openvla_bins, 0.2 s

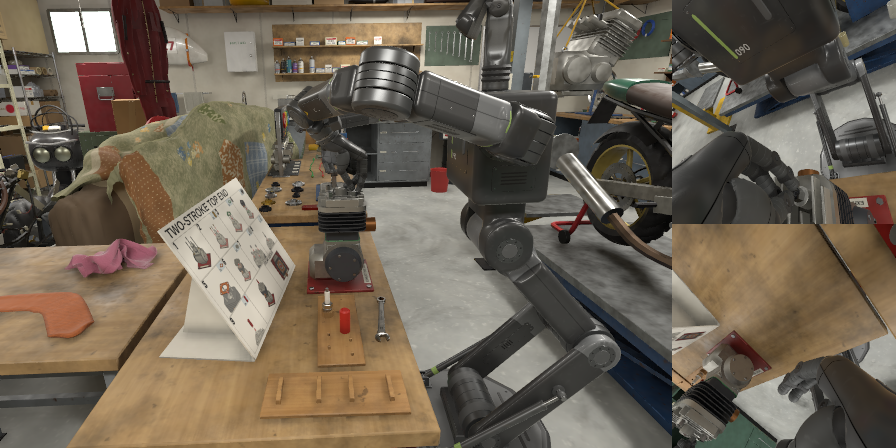R -10 -216 1343, 24 31 -92, 0 95 32, 66, tips 15 6 124, 24 87 125, 6 88 126, -10 40 66, -21 39 59. L 38 -89 997, 1 94 33, -89 16 -42, 0, tips 15 -48 119, 24 -59 126, 5 -37 114, -10 -42 58, -22 -41 52. Base. Camera 499, -2 -94 -33

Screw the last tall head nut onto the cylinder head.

128 128 128 128 128 128 176 128 128 128 128 128 128 128 128 128 128 128 128 128 128 128 128 128 128 128 128 128 0 128 128 128 128 128 128 129 128 129 128 127 127 128 128 128 128 128 128
